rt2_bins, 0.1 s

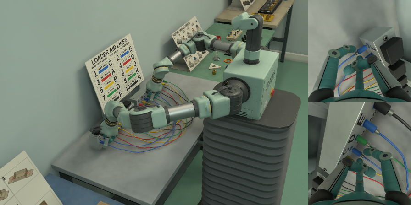R 626 -101 54, 37 0 -93, -93 0 -37, 29, tips 0 28 103, 16 10 146, -17 10 146. L 626 347 54, 37 0 -93, 93 0 37, 29, tips 0 -28 102, 17 -9 147, -17 -9 146. Base. Camera -312 1406 1160, 43 -72 -54, -87 -49 -5

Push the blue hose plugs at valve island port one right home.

0 128 128 128 128 128 128 204 128 128 128 128 128 128 128 128 128 128 128 128 129 129 127 204 128 128 128 128 128 128 128 128 128 128 128 128
